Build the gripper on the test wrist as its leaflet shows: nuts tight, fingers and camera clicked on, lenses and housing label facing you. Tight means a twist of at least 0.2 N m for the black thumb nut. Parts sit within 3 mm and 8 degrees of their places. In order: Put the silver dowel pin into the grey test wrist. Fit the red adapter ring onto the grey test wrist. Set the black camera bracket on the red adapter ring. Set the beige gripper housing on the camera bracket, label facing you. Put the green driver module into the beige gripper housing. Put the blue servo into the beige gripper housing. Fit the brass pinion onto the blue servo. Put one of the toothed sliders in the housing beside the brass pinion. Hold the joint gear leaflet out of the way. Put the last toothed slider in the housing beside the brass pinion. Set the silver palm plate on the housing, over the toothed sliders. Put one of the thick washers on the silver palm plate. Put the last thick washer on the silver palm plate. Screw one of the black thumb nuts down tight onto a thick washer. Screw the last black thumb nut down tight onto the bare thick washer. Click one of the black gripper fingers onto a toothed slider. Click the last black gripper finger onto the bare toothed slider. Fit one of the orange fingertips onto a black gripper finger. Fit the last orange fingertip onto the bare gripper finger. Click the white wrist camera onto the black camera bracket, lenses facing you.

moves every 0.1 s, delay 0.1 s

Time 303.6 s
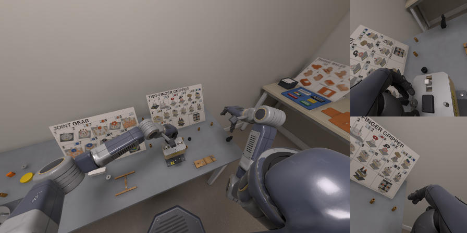C546 R570617356497599517483483597096t515489623i522601626m506601626r490540566l478539560e563630276 L494645345502600502437502423027t515475625i524433626m506433626r490459566l478461560e412595280 E480546

hold
Ri501503499
hold
Rt500502501i501500500m500498500
R499502497500497500500t500513502i500490501m500490501 L499496498
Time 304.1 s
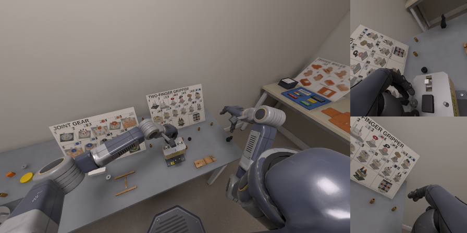C546 R570617356497599517483483597096t515488623i524605625m506606625r490540566l478539560e563630276 L494645345502600502437502423027t515475625i524433626m506433626r490459566l478461560e412595280 E480546

R498505495500491499500t500516501i500488500m500487500 L499488498
R496510492499484499500t500513501i500489500m500487500 L491482495501498499500t500498500
R495515490498478499500i500490500m500488500 L478482488501494499500
R494518488498474499500i500487500m500488500 L466485481501491500500t501498500e472501479
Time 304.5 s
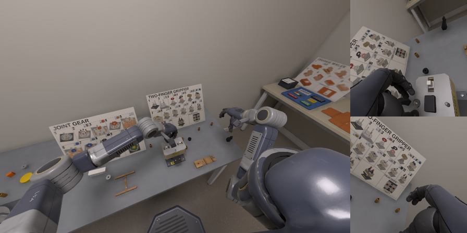C546 R569620354495599516470484594076t515502626i524593625m506594625r490540566l478539560e562630275 L493641344502600502438503422026t514475625i524433626m506433626r490459566l478461560e410594279 E480546

R493519487498472498500t500500498m500488500 L458489478501489500500e469503472
R493520487498471498500t500506499i500489500m500488500 L455492476501488500500e470506466
R494520488498471498500t500509499i500488500m500488500 L455492476501488499500e472507462
R494520488499471498500t500510500i500495500m500495500 L455492476501488499500e475506460
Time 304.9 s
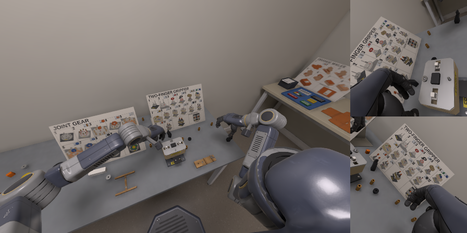C546 R567629349492599510433488574058t515506625i524579625m506579625r490540566l478539560e565629275 L476636336502600505451505413025t515473625i524433626m506433626r490459566l478461560e397596267 E480546

R494519488499472498500t500511500i500494500m500495500 L455492476501488500500e478505458
R493519487499472498500t500511500 L455493475501488500500e481504456
R493520487499471498500t501504499i500495499m500496499r500500499e514495500 L454493475501488500500
R493520488499471498500t502519496i499489498m500489497r500500497l501501498e522493497 L455492476501488500500
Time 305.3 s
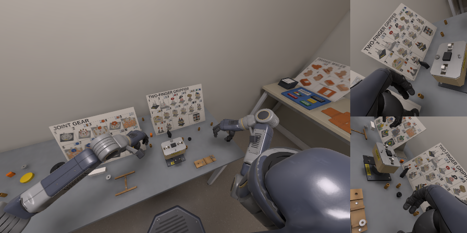C546 R564638344492600505408491538037t515519625i524571626m506571625r490540566l478539560e567628276 L456632326502600507468508405025t515473625i524433626m506433626r490459566l478461560e387599247 E480546

R494520488500472498500t500502500i500499500m500499500r499500500l501500500e524491497 L455492476500488500500
R494520488500472498500t501513498i499495499m500495499r500500499l500501499e523490498 L455492476500488500500
R494519487500472497500t499494502i500506501m500506502r500500502l500500501e524488499 L455492476501488500500
R494519487500472497500e525486501 L456493476501489500500
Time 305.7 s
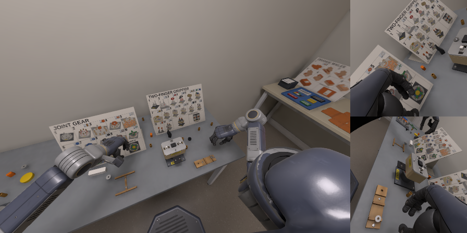C546 R561647339495600501400495495022t516528623i523565625m506566624r490540565l479539559e577625275 L435629316501600509487510401025t515473625i524433626m506433626r490459566l478461560e382598226 E480546

R493520487500472498500r500500501e525484503 L455492476501489500500
R494523489500474498500e522484505 L455492477501488501500
R495528490501478498500e517486505 L455492477501488501500
R497528493501485499500e513489504 L456492476501488500500
